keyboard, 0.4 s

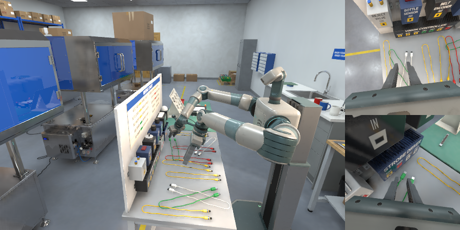R -4 740 1455, -29 79 54, 88 0 47, 29. L 70 563 834, -34 94 4, 13 0 99, 30. Base. Camera 1623, 0 35 94, 100 0 0

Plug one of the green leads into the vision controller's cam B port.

R> a13 f35 w24
